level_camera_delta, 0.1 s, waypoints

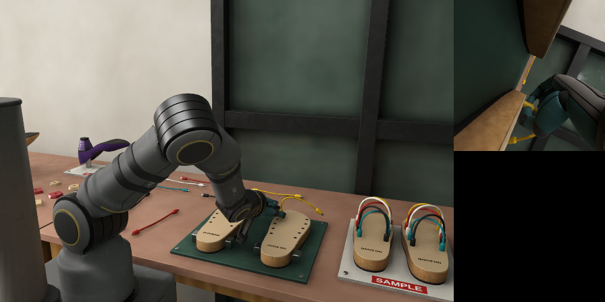R 148 409 906, 87 44 22, -22 -7 97, 0, tips 13 31 90, 15 47 92, 5 38 53. Base. Camera 454, 0 26 97, 100 1 0

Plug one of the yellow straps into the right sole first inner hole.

R500508498499500503500t507525480i506476479m500500500 B500500500
